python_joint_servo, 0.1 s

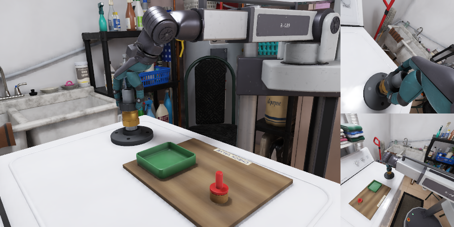R joints 46 91 137 -34 -78 71, 440 -536 105, 0 0 -100, -40 -92 0, 52, tips 15 14 122, 24 81 123, 5 80 123, -8 30 74, -17 31 64. Torso joints 702. Camera 1085 -270 287, -93 -21 -30, -21 98 -4
arm.servo_j([0.800, 1.584, 0.137, -0.599, -1.363, 1.237])
arm.gripper.move(0.052)
arm.move_thumb(0.015, 0.014, 0.122)
arm.move_index(0.024, 0.081, 0.123)
arm.move_middle(0.005, 0.080, 0.123)
arm.move_ring(-0.008, 0.030, 0.074)
arm.move_little(-0.017, 0.031, 0.064)
torso.move(0.702)

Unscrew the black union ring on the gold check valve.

arm.servo_j([0.862, 1.587, 0.098, -0.409, -1.088, 0.738])
arm.gripper.move(0.037)
arm.move_thumb(0.017, 0.031, 0.119)
arm.move_index(0.023, 0.068, 0.122)
arm.move_middle(0.006, 0.069, 0.121)
arm.move_ring(-0.008, 0.029, 0.070)
arm.move_little(-0.016, 0.030, 0.060)
